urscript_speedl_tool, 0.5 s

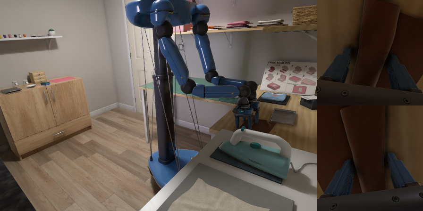R 488 561 1021, 8 99 -7, -76 10 64, 62. L 569 562 1108, 8 99 -7, 76 -10 -65, 66. Base. Camera 1380, -2 36 93, 100 6 0

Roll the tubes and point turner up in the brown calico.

speedl(in_tool([0.000, 0.000, 0.000, 0.00, 0.00, 0.00]), a=5) # right
rq_move(98) # right
speedl(in_tool([0.001, 0.000, 0.001, 0.00, 0.00, 0.00]), a=5) # left
rq_move(99) # left
set_base([0.000, 0.000, 0.000])
